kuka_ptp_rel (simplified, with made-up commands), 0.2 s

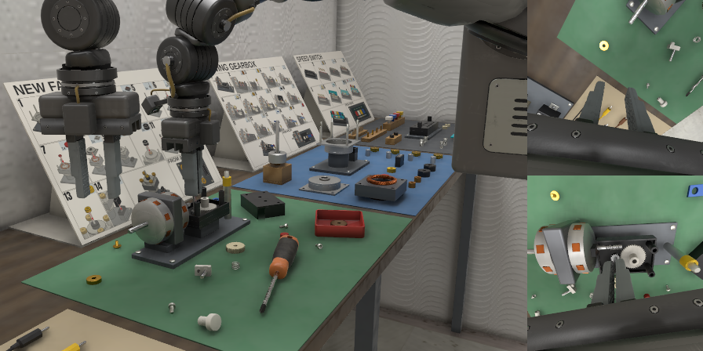R joints 104 -12 -120 69 -63 24 -15, 554 40 93, 0 0 -100, 14 -99 0, 5. L joints 112 30 -118 98 -71 17 88, 549 256 151, 0 0 -100, -92 -39 0, 30. Torso joints 748. Base. Camera 57 739 345, 45 -85 -26, -89 -46 -1

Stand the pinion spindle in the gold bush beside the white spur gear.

R: PTP_REL {A1 0.34, A2 0.08, A3 0.21, A4 0.22, A5 -0.18, A6 0.15, A7 0.07}
R: GRIP(0.4)
L: PTP_REL {A1 0.03, A2 0.03, A3 0.02, A4 0.10, A5 -0.01, A6 -0.03, A7 0.07}
